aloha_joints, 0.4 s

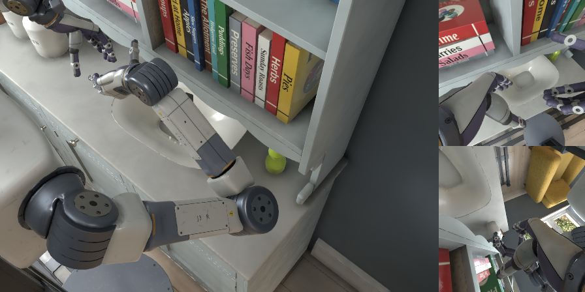R joints 51 25 -48 133 -106 72 60, 390 79 382, 55 82 -18, -67 30 -68, 96, tips 15 -12 123, 21 106 124, 4 106 125, -13 107 122, -28 104 102. L joints 61 75 -52 140 84 -72 73, 375 177 324, -28 -43 -86, -96 5 29, 88, tips 15 4 125, 21 -99 126, 4 -98 125, -12 -99 122, -28 -99 105. Torso joints 819. Base. Camera 32 -574 1161, 37 37 -85, 66 -75 -3
[1.059, 1.306, -0.911, 2.440, 1.460, -1.257, 1.268, 0.91, 0.015, 0.004, 0.125, 0.021, -0.099, 0.126, 0.004, -0.098, 0.125, -0.012, -0.099, 0.122, -0.028, -0.099, 0.105, 0.897, 0.438, -0.838, 2.318, -1.854, 1.263, 1.048, 1.00, 0.015, -0.012, 0.123, 0.021, 0.106, 0.124, 0.004, 0.106, 0.125, -0.013, 0.107, 0.122, -0.028, 0.104, 0.102, 0.819, 0.000, 0.000, 0.000]

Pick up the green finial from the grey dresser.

[1.016, 1.235, -0.955, 2.444, 1.354, -1.229, 1.296, 0.91, 0.015, 0.004, 0.125, 0.021, -0.099, 0.126, 0.004, -0.099, 0.125, -0.013, -0.099, 0.122, -0.028, -0.099, 0.105, 0.621, 0.536, -0.670, 2.322, -1.701, 1.101, 1.345, 1.00, 0.015, -0.012, 0.123, 0.021, 0.106, 0.124, 0.004, 0.106, 0.125, -0.013, 0.107, 0.122, -0.028, 0.104, 0.102, 0.819, 0.000, 0.000, 0.000]
